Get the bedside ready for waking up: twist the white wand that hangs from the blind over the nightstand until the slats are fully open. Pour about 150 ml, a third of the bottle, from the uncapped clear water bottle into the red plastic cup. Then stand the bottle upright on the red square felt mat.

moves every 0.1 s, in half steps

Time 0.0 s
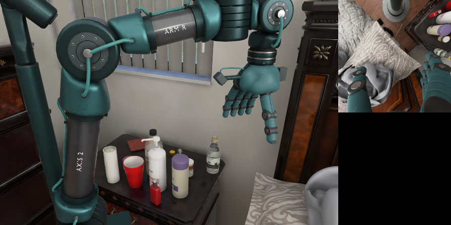C524 R554565385500600500473500596126t500424645i535574647m512574647r488574647l465574647

hold
R501498507500498497500t500503500i500496500m500496500r500496500l500496500
R499496518502494493500t500507500i500493500m500493500r500493500l500493500
R497494541503488488500t500510500i500491500m500491500r500491500l500491500
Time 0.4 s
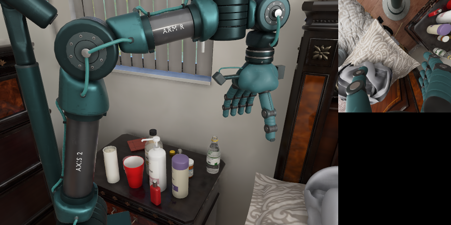C524 R554565387503600501470500595121t500429645i535568647m512568647r488568647l465568647

R495490565507482479500t500510499i500490499m500490499r500490499l500490499
R496488582511478476500t500509499i500490499m500490499r500490499l500490499
R495486591516474475500t500508500i500489500m500490500r500490500l500490500
R494486592520474474500t500507499i500490500m500490500r500490500l500490500
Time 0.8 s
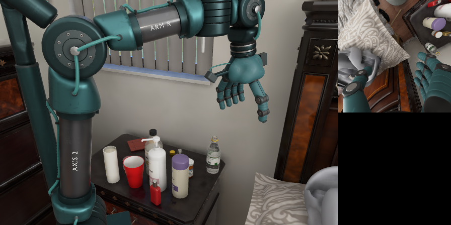C524 R554562404519598510455499589099t500439645i535555647m512555647r488555647l465555647

R492486590521474475500t500507499i500489500m500489500r500489500l500489500
R494484589524474479500t500507499i500489500m500488500r500488500l500488500
R497484587525472480500t500508500i500488500m500488500r500488500l500488500
R496482585528472480500t500509500i500489500m500489500r500489500l500489500
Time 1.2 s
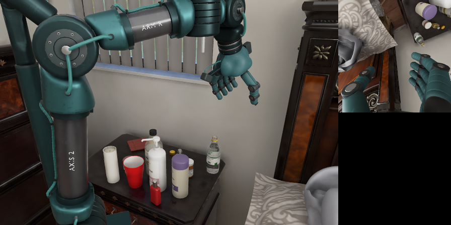C524 R553559422530591529439495579078t500446645i535542647m512541647r488541647l465541647

R496482585529472482500t500510500i500495500m500495500r500495500l500495500
R496482585529472485500t500511500i500496500m500496500r500496500l500496500
R497482584529474485500t500511500
R498480581530474486500t500501500i500499500m500499500r500499500l500499500
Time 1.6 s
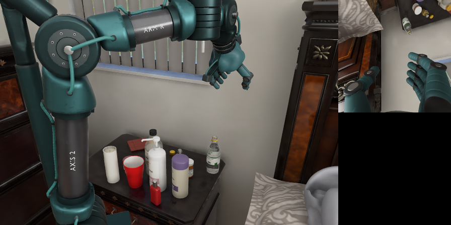C524 R553554439532579551425489565063t500456645i535537647m512537647r488537647l465537647

R496480579528472488500t500507500i500495500m500495500r500495500l500495500
R498482578528472488500t500501500i500499500m500499500r500499500l500499500
R498480581530472486500t500504500
R496480579531472488500t500501500
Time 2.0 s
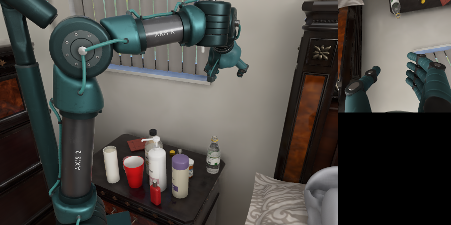C524 R552550456527565571413485547059t500458645i535535647m512535647r488535647l465535647

R498480578530472489500t500511499i500497500m500497500r500497500l500497500
R498482578530474489500t500501500i500501500m500501500r500501500l500501500
R498482578530474489500t500501500i500501500m500501500r500501500l500501500
R495480578531474488500t500500499
